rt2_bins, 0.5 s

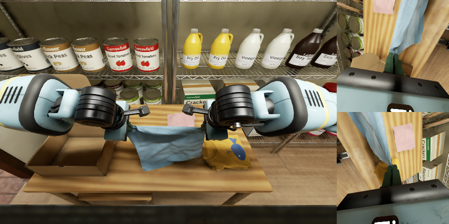R 404 -130 1074, 46 3 -89, 89 -1 46, 2. L 403 143 1071, 46 -3 -89, -89 1 -46, 2. Base. Head 0 44. Camera 105 0 1439, 72 0 -69, 0 -100 0

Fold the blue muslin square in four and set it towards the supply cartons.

0 155 128 103 126 116 128 255 155 127 103 129 117 129 247 128 128 128 128 128
